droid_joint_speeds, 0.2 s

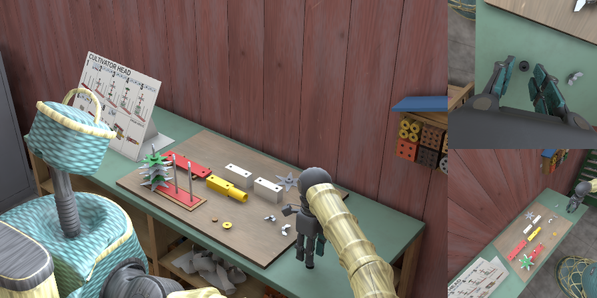R joints 135 76 57 129 -75 -92 -35, 529 -371 56, 0 0 -100, 100 -8 0, 38. Torso joints 472. Camera -587 -949 1194, 67 52 -54, 60 -80 -3

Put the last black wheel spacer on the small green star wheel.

[-0.10, 0.00, -0.10, 0.01, -0.14, 0.15, -0.01, 0.66, 0.000]
